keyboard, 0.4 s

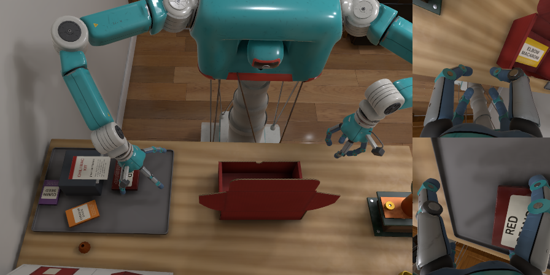R -192 1055 511, 33 94 0, -66 23 72, 126, tips 0 -86 115, 91 0 111, 0 90 111, -85 0 116. L 381 931 526, -22 97 -10, -42 -19 -89, 45, tips 0 29 123, 29 0 123, 0 -29 123, -29 0 123. Base. Camera 1899, 0 86 51, 100 0 0

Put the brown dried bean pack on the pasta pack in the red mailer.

R> r9 index -5 0 1 middle 0 -5 1 L> x1
